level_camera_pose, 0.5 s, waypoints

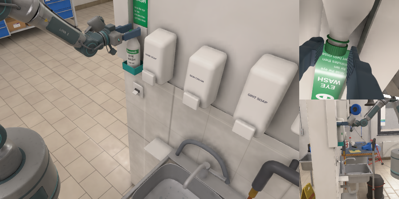R -82 426 1025, 67 0 74, -74 0 67, 49. Camera 1950, 1 64 77, 100 -2 0
R479607506567500574426500567049

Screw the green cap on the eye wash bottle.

R477607504516499599401500516049
